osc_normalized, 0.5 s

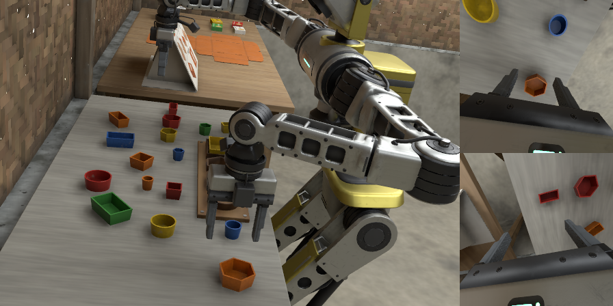R 460 -378 132, 0 0 -100, 0 100 0, 110. L 281 419 70, 0 -1 -100, -100 -6 0, 72. Base. Camera 400 1233 581, -10 -91 -40, -99 5 14

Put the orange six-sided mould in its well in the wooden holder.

[0.000, 0.000, 0.000, 0.000, 0.000, 0.000, -1.00, -0.059, 0.265, -0.101, 0.008, -0.002, 0.018, -0.31, 0.000, 0.000, 0.000]
